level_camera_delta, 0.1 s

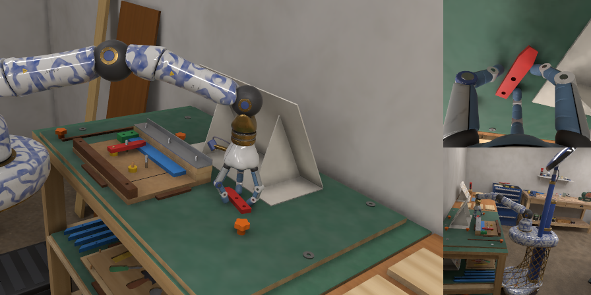R 84 563 1009, 1 100 -1, 91 0 42, 52, tips 0 -34 146, 29 17 147, -29 17 146. Base. Camera 593, 3 39 92, 100 -8 0

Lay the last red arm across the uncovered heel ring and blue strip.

R500500500500500500499t500502500i498499500m501500500
